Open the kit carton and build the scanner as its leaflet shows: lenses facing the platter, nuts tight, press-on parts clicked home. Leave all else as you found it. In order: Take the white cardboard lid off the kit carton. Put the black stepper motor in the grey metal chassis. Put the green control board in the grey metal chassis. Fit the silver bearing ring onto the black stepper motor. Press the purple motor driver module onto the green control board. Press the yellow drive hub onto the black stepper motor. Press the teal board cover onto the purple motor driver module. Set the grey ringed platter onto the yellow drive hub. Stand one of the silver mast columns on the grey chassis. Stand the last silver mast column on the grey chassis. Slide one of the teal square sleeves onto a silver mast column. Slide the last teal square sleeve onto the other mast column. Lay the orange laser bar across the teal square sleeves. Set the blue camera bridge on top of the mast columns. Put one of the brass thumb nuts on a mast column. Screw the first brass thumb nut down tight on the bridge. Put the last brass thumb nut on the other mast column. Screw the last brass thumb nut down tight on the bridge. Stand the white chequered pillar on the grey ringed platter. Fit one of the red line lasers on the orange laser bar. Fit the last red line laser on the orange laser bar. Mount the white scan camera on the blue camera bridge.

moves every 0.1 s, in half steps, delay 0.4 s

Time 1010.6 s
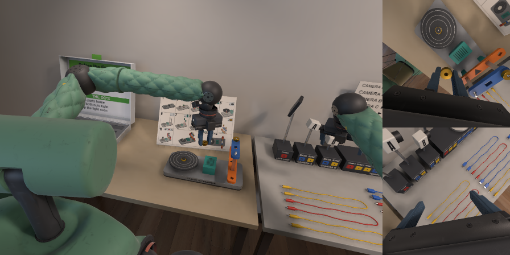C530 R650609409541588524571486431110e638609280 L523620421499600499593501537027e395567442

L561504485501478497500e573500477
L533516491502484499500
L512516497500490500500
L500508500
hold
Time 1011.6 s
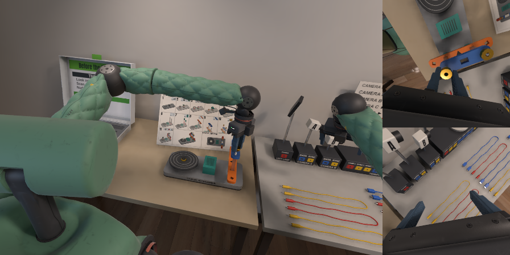C530 R649609409541588524571486431110e638609280 L552621415500600500573501568027e427562433

hold
hold
hold
hold
L497498499502500499500
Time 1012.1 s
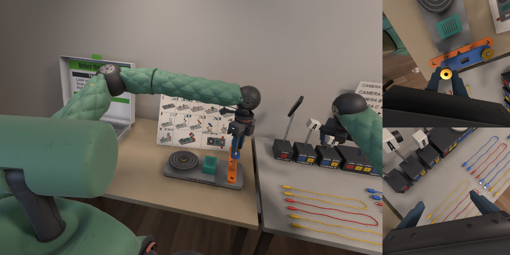C530 R650609409541588524571486431110e638609280 L552621415499600500573501568027e427562433

L497502499
L496504497
L496506497
L497506499
L499506498
L499504498
L496504497
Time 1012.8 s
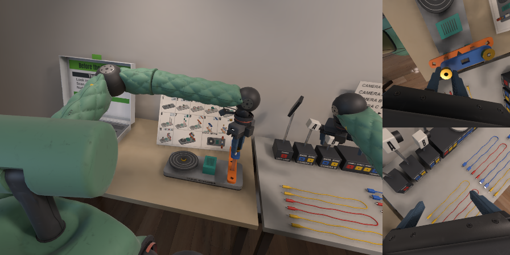C530 R650609409541588524571486431110e638609280 L552622415500600501573500568027e427562433

L496506497
L497504499
hold
hold
L498498496500544500500
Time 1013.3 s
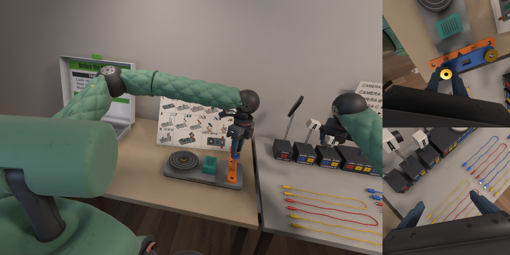C530 R650609409541588524571486431110e638609280 L552625415500600501573500568027e427564434

L498498496500590500500e514540511
L496498497498606501500
L496498497498606501500
L497498499500606500500e517548512
L496498497500606500500
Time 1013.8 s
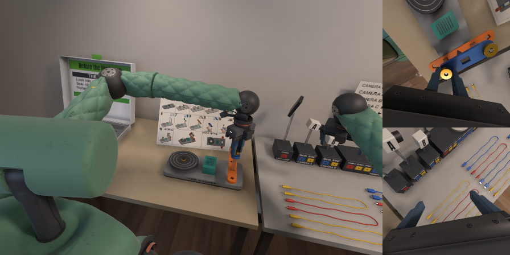C530 R650609409541588524571486431110e638609280 L552625415500600501587500550027e427566435

L496498497500608500500e515542508
L496498497500608500500
L498498496500610500500e518538505
L498498496500610500500
L498498496498606501500e517534503
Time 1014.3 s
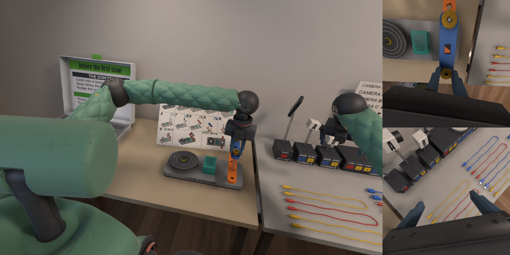C530 R650609409541588524571486431110e638609280 L552625415500600500584500445027e428578439

L496498497498606501500
L496498497500608500500
L498498496500608500500e519536502
L498498496498608501500
L498498496498608501500e513528500
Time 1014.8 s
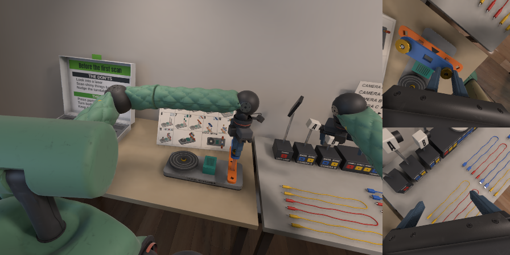C530 R650609409541588524571486431110e638609280 L552625415500600500497500400027e429585440

L496498497499608498500
L496498497500610500500
L496498497500608500500e517524499
L498498496500606500500
L497498499500606500500
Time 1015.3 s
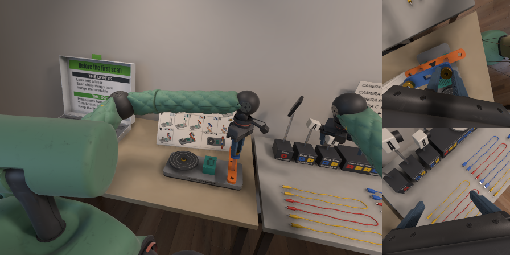C530 R650609409541588524571486431110e638609280 L552625415500600500419500441027e430591441

L497498499500608500500e514522498
L497498499498608501500
L496498497500608500500e514520498
L496498497500606500500
L496498497500600500500e514520498
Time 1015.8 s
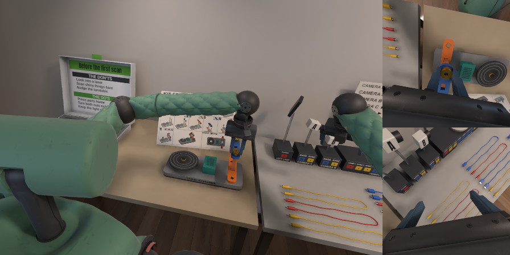C530 R650609409541588524571486431110e638609280 L552625415500600500411500546027e432597442

L499498498500566500500
hold
hold
L496498497
L496498497499500498510
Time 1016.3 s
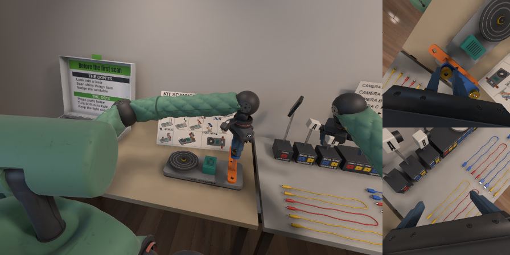C530 R650609409541588524571486431110e638609280 L552625415500600501476499597027e433600442

L496498497499500498508
hold
hold
L497496499500492500500
L497498499500456500500e509496496
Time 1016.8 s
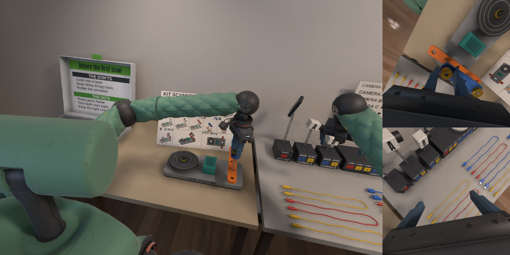C530 R650609409541588524571486431110e638609280 L552625415500600500480500598037e433600442

L497498499500414500500
L497496499500394500500
L497496499500392500500e505486496
L497496499500390500500
L496496497500390500500
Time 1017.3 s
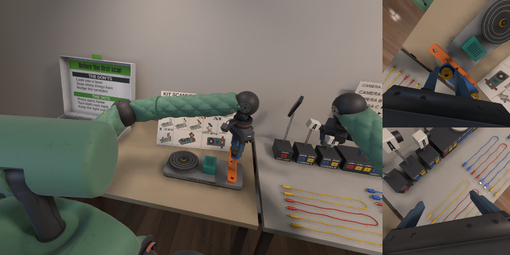C530 R650609409541588524571486431110e638609280 L552626415500600500458500591035e432600442

L498496496500390500500e509494496
L497496499500390500500
L497496499500390500500e506484495
L497498499500392500500
L499496498500392500500
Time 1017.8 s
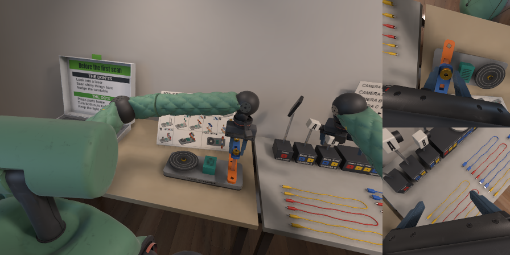C530 R650609409541588524571486431110e638609280 L552626415500600500400500502035e431595442

L497498499500390500500e508484494
L496498497500392500500
L496496497500390500500e506480493
L498496496500390500500
L499496498502390499500
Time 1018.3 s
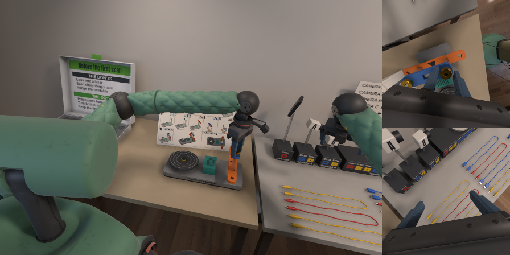C530 R650609409541588524571486431110e638609280 L552626415500600500446499416035e430590441

L497496499500390500500e507480492
L497496499500390500500
L497496499499390498500e507474490
L496498497499392498500
L497496499500392500500
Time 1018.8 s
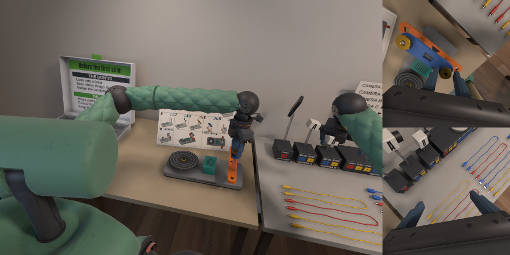C530 R650609409541588524571486431110e638609280 L552626415500600500535500406035e429585440

L497496499500390500500e509472487
L497496499502392499500
L496496497500394500500
L496496497500390500500e510472484
L497496499500398500500
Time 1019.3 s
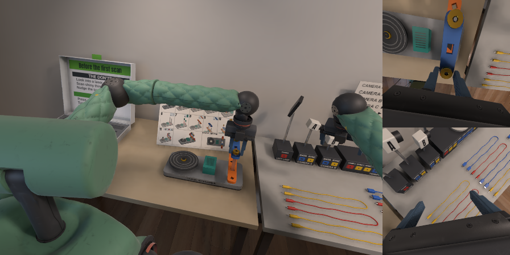C530 R649609409541588524571486431110e638609280 L552626415500600500598500482035e428576438

L497496499502434499500
L497498499
hold
hold
L497496499499500498486
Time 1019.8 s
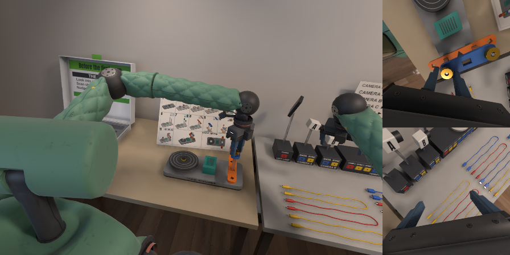C530 R650609409541588524571486431110e638609280 L552625415500600500572500570035e427566434

hold
L496496497500500500500
hold
L498496496500508500500
L498496496500546500493e516524506
L496498497500586500504
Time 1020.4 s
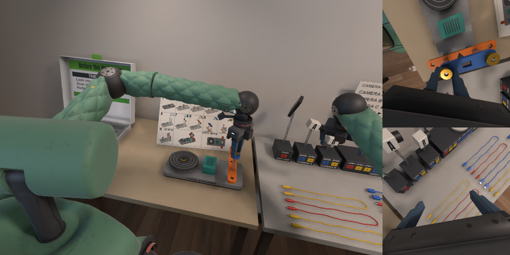C530 R650609409541588524571486431110e638609280 L552626415500600500568500573027e426565434

L496498497500606500500e515546513
L497498499500610500500
L497498499498608501500
L496498497498608501500e518544509
L498498496500610500500
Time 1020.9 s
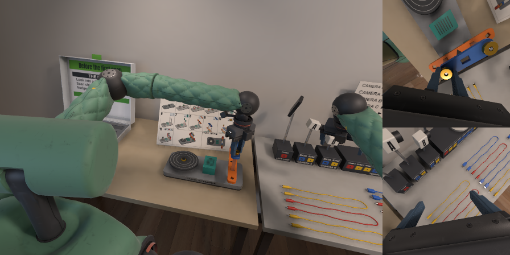C530 R650609409541588524571486431110e638609280 L552626415500600501593499537027e427570436

L498498496500608500500
L496498497500606500500e516538506
L496498497500610500500
L498498496500608500500e517534503
L498498496500610500500
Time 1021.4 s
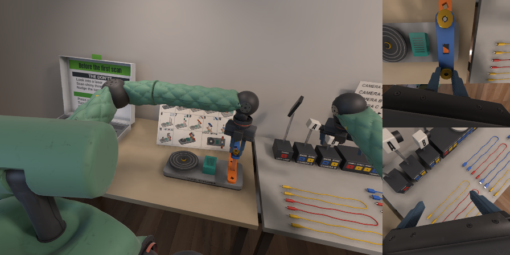C530 R649609409541588524571486431110e638609280 L552626415500600500580500440027e428581439

L498498496500608500500e514532502
L496498497498610501500
L496498497498610501500
L498498496500610500500e513528500
L498498496500610500500
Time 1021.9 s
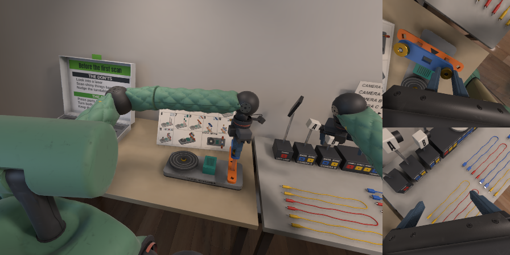C530 R650609409541588524571486431110e638609280 L552626415500600500491500400027e429587441

L496498497498610501500
L496498497498610501500e515526500
L496498497500610500500
L496498497500610500500
L497498499500610500500e514522498
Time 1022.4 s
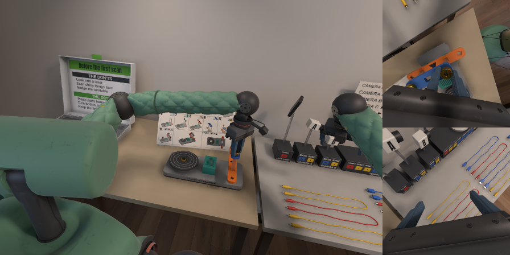C530 R649609409541588524571486431110e638609280 L552626415500600500415500447027e431592441

L497498499500608500500
L496498497500612500500
L498498496500610500500e516518497
L499498498498602501500
L496498497498564501500
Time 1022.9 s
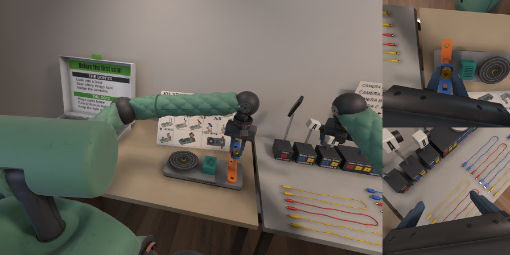C530 R650609409541588524571486431110e638609280 L552626415499600500416499554027e432598442

L496498497499524498500
hold
hold
L498498496500500500510
L498498496500500500508
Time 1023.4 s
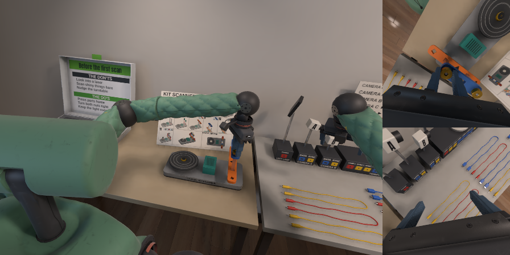C530 R650609409541588524571486431110e638609280 L552626415499600501480499598027e433601442

hold
L497496499
L497496499500492500500
L497496499500454500500e507498497
L497496499500414500500
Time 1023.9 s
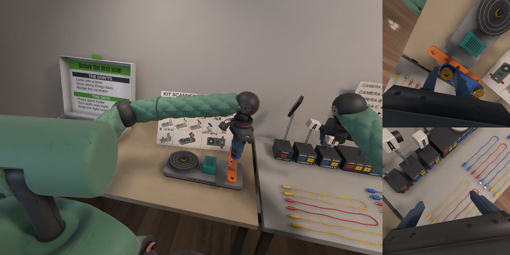C530 R650609409541588524571486431110e638609280 L552626415500600501481499598036e433601442

L497496499500394500500e503490496
L497498499500390500500
L497496499500388500500
L496496497500388500500e507492497
L496496497502392499500
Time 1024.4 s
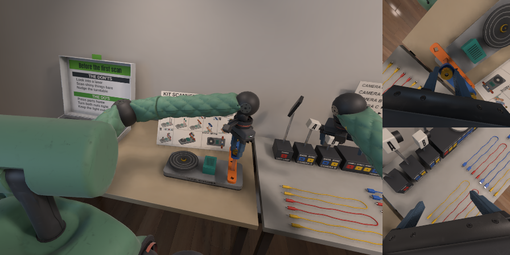C530 R650609409541588524571486431110e638609280 L552626415499600500450499587035e433600442

L497496499502390499500e505486496
L497498499500390500500
L497496499500392500500e506486495
L499496498500390500500
L496496497500392500500e506486495
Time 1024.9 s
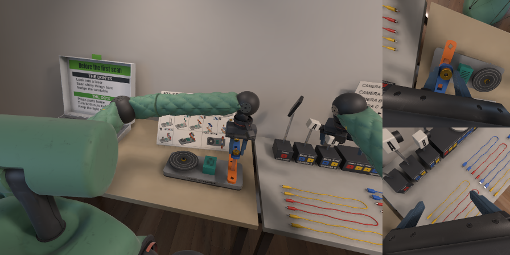C530 R650609409541588524571486431110e638609280 L552626415499600500400499502035e431596442

L496498497500392500500
L497496499499392498500e502482495
L499496498500388500500
L497496499500390500500
L498496496500390500500e507482492
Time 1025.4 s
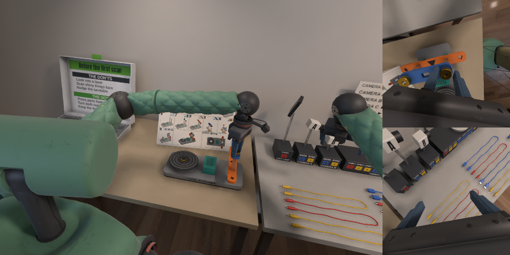C530 R650609409541588524571486431110e638609280 L552626415499600500455500411035e430589441

L497496499500392500500
L497496499502388499500e507474490
L496498497500392500500
L496496497500392500500e507476490
L497496499500392500500
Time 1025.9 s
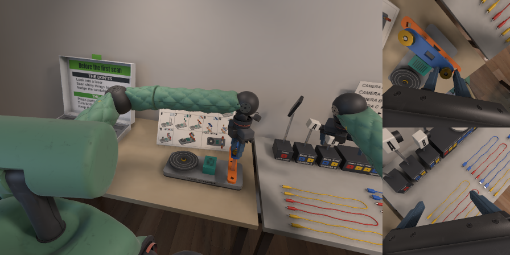C530 R650609409541588524571486431110e638609280 L552626415500600500554500416035e428582440

L497496499502392499500e507472488
L497498499501392497500
L497496499499392498500e508470485
L497496499500396500500
L497496499500434500500
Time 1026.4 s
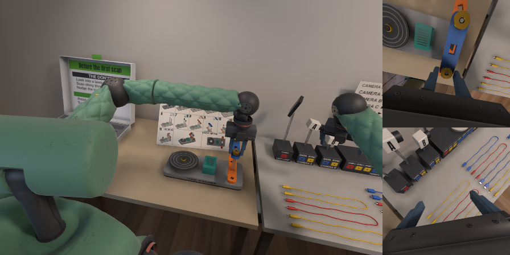C530 R650609409541588524571486431110e638609280 L552626415500600500600500492035e428575438

hold
hold
hold
L498496496500500500486
hold
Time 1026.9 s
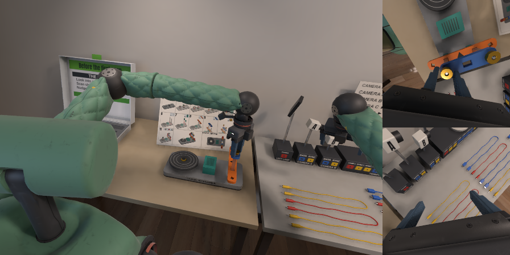C530 R650609409541588524571486431110e638609280 L552626415500600500569500572035e427566435

hold
hold
L497496499500508500500
L497496499500546500493
L496498497500586500504e514540511
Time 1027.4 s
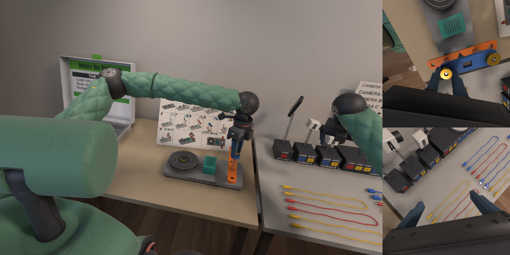C530 R650609409541588524571486431110e638609280 L552626415500600500568500573026e427566435

L496498497499606498500
L497498499499610498500e514544511
L497498499500610500500
L498498496502610499500
L498498496500610500500e515542508
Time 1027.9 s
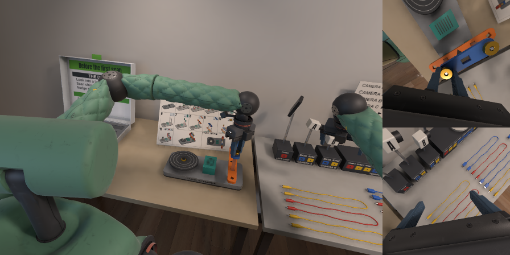C530 R650609409541588524571486431110e638609280 L552626415500600500592500538026e427572437

L499498498500610500500
L498498496499608498500
L496498497499610498500e513536505
L496498497500612500500
L498498496500610500500
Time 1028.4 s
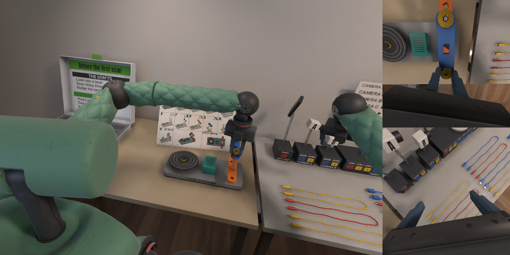C530 R650609409541588524571486431110e638609280 L552626415500600500580500440026e428581439

L498498496498610501500e521536501
L498498496498610501500
L498498496500610500500e513528500
L496498497500608500500
L496498497498610501500
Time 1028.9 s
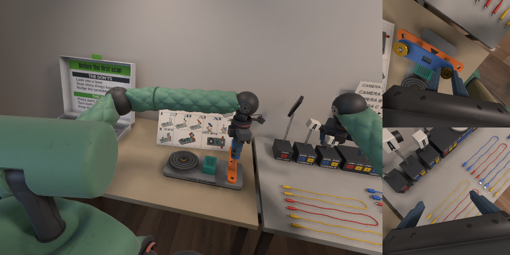C530 R650609409541588524571486431110e638609280 L552626415500600500501500400026e429587441

L498498496498610501500e517526499
L498498496500608500500
L496498497500612500500
L496498497500608500500e513520499
L496498497500608500500
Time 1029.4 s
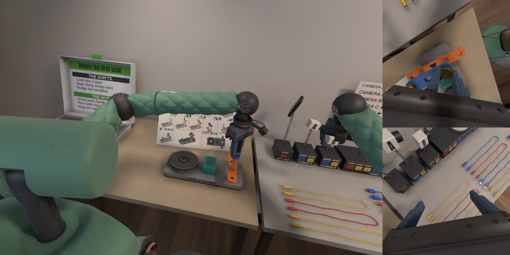C530 R650609409541588524571486431110e638609280 L552626415500600500410500456026e431594442

L496498497500608500500
L496498497498608501500
L496498497498612501500e516520497
L496498497500602500500
L496498497500564500500
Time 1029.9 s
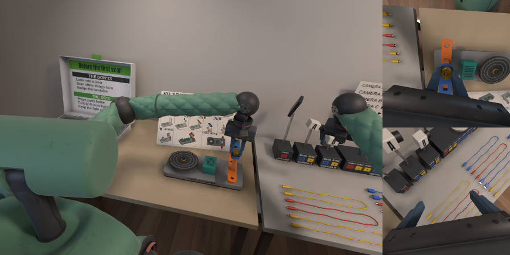C530 R650609409541588524571486431110e638609280 L552626415500600500416500554026e432599442

hold
hold
hold
L499498498500500500510
L499498498500500500509
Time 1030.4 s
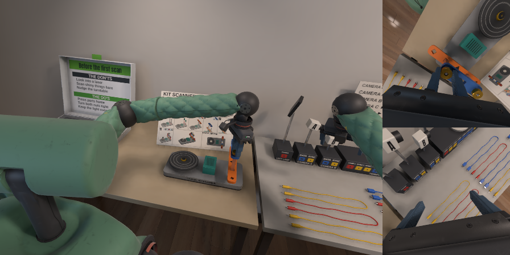C530 R650609409541588524571486431110e638609280 L552626415500600501481499598026e433601442

hold
hold
L496496497500476500500
L496496497500432500500e507496497
L497496499500400500500
L497496499500392500500e503488496
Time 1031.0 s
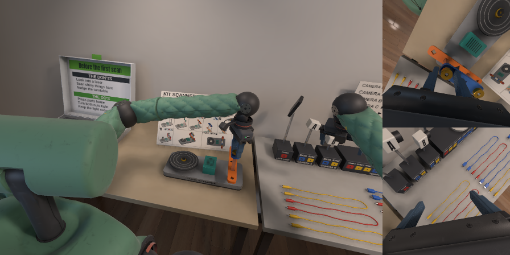C530 R650609409541588524571486431110e638609280 L552626415499600500481499598035e433601442

L497496499500390500500
L497496499502390499500
L496496497502390499500e503490496
L496496497500390500500
L497496499500390500500e505488496
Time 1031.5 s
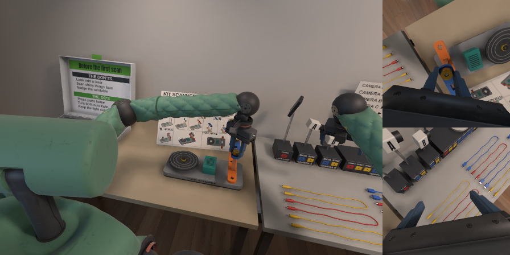C530 R650609409541588524571486431110e638609280 L552626415499600500420499559035e432598442

L497498499500390500500
L497496499500392500500
L497496499500390500500e505486496
L497496499500392500500
L496496497500390500500e502480495
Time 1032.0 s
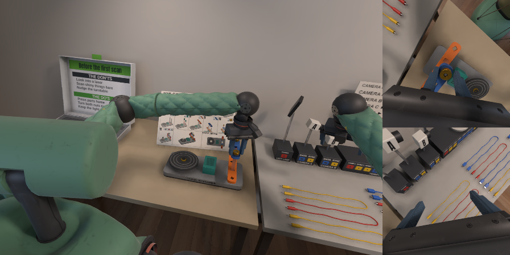C530 R650609409541588524571486431110e638609280 L552626415499600500404499471035e431595442

L498498496500392500500
L499496498502392499500
L499498498502394499500e506484493
L497496499499390498500
L496496497499392498500e506480493
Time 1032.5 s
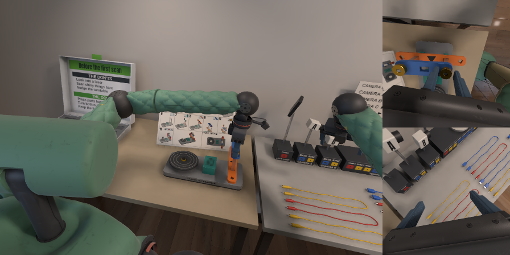C530 R650609409541588524571486431110e638609280 L552626415500600499485499401035e429588441

L497496499500390500500
L496496497500390500500e508474489
L497498499500392500500
L497496499500390500500e507474488
L497496499500390500500
